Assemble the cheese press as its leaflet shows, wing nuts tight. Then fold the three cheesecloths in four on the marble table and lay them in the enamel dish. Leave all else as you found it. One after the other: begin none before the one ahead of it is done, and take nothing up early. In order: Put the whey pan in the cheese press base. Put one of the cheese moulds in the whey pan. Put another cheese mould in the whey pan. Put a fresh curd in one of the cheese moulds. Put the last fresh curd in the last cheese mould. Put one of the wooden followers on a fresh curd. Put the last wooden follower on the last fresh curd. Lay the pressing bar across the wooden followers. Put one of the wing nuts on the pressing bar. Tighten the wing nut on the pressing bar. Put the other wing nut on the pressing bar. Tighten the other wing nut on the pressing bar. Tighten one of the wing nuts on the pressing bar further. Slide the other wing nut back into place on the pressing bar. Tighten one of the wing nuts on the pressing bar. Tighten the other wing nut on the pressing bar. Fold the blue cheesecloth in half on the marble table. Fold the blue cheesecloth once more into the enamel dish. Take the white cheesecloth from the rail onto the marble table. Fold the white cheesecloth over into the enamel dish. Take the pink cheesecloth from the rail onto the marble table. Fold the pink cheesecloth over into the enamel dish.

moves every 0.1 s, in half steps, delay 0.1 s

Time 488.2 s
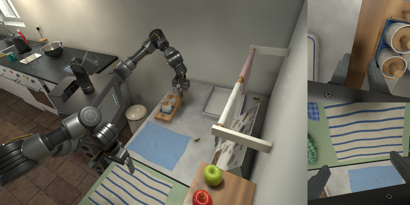C541 R440674354500600500411500547110e384601323 L520709503501600500413501549031e491624555

L441492530e472496544
L441498530
L441500530
L441500530
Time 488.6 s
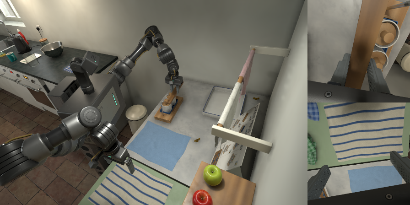C541 R440674354500600500411500547110e384601323 L508706510501600500412501547031e483622566

L448504525
L458508519
L476510512
L487512507
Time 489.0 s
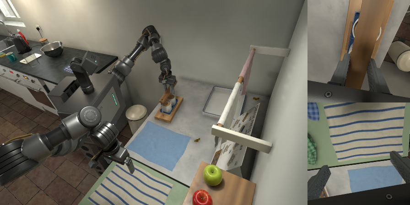C541 R440674354500600500411500547110e384601323 L498707514501600500412501547031e480624571

L496512503
L498508499
hold
L500500500
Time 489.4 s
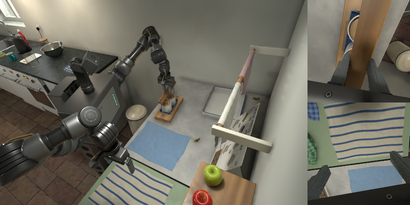C541 R440674354500600500411500547110e384601323 L497709515500600500412500547031e480625572

hold
hold
L499502502
L497504501
L497504501
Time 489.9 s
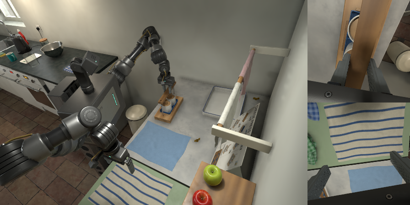C541 R440674354500600500411500547110e384601323 L497710515500600500412500547031e480625572

L500504500
hold
hold
hold
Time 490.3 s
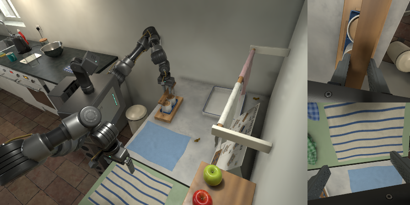C541 R440674354500600500411500547110e384601323 L497711515500600500412500547031e481626572

L498500499
L498502499
L500504500
L500506500
L499508502
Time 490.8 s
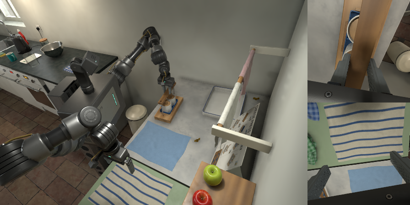C541 R440674354500600500411500547110e384601323 L497711515500600500412500548031e481626572

L499508502
L500504500
L498502499
hold
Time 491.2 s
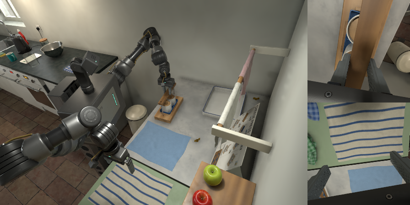C541 R440674354500600500411500547110e384601323 L497713515500600500412500547031e481627572

L500500500
hold
L500500500
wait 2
L500502500
L500504500
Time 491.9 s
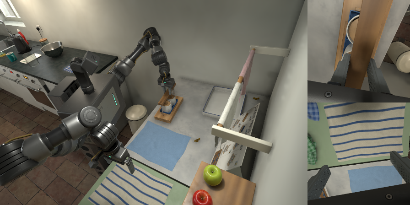C541 R440674354500600500411500547110e384601323 L497713515500600500412500548031e482627572

L500508500
L500510500e502500496
L500512500e502500496
L500512500
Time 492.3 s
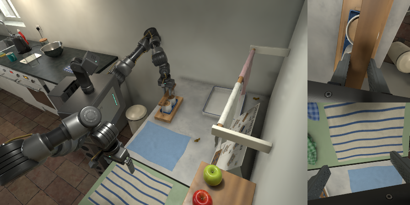C541 R440674354500600500411500547110e384601323 L497715515500600500412500547031e482627571

L498514499
L499514502
L500512500
L500510500
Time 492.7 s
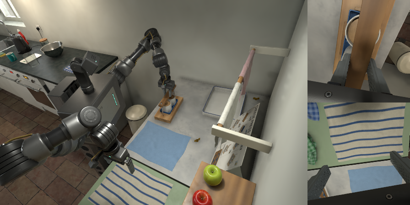C541 R440674354500600500411500547110e384601323 L497718515500600500412500548031e483629571

hold
L500502500
hold
hold
L500500500500498500518
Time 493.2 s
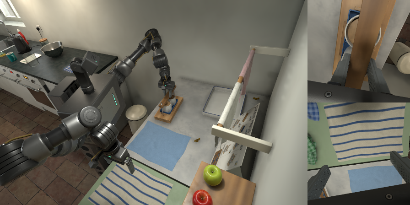C541 R440674354500600500411500547110e384601323 L497719515500600500412500548031e483630571

hold
L500500500500500500500
hold
hold
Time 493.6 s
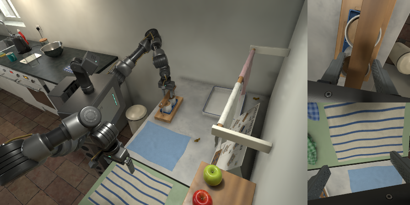C541 R440674354500600500411500547110e384601323 L497719515500600500412500547049e483630571

hold
L500494500
L500488500
L500476500
L498466499
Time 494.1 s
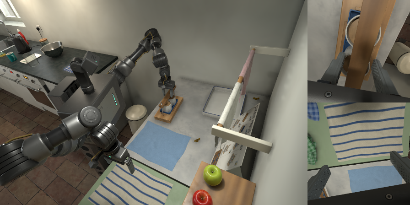C541 R440674354500600500411500547110e384601323 L497717515500600500412500547049e483629571

L499458493
L500454487499500502500
L500454478
L502456470e499464472
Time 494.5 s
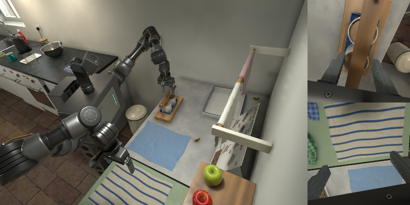C541 R440674354500600500411500547110e384601323 L497708513500600500412500547049e481624570

L504458459e503458461
L504460454
L502464458
L501468464
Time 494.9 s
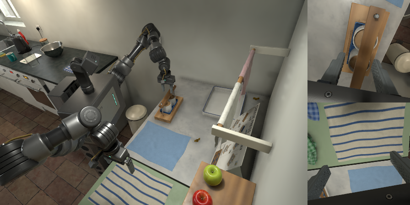C541 R440674354500600500411500547110e384601323 L498701505500600500412500547049e481618564

L501476473
L500486482
hold
L501498498
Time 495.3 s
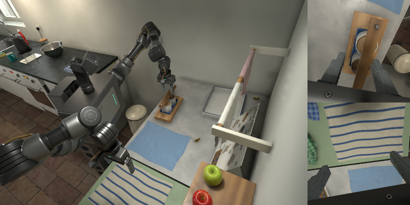C541 R440674354500600500411500547110e384601323 L498696500500600500412500547049e482614559

hold
hold
hold
L501500498500496500500
L503502495500492500500
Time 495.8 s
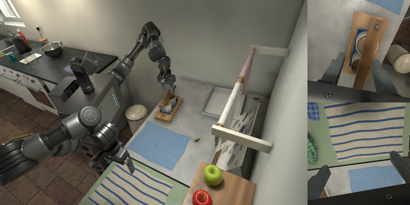C541 R440674354500600500411500547110e384601323 L498696500500600500412500547049e482614559

L506504489500484500500
L508506484500476500500
L511508479500468500500
L515508476500462500503
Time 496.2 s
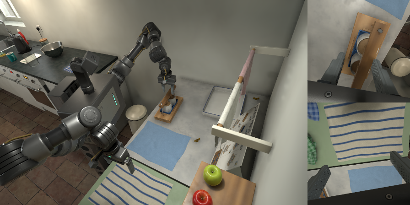C541 R440674354500600500411500547110e384601323 L499697498500600500406500535049e484614556

L515508476500460500500
L515508476501460498500
L512508477501462498500e510498472
L513510475500462500500e510498472
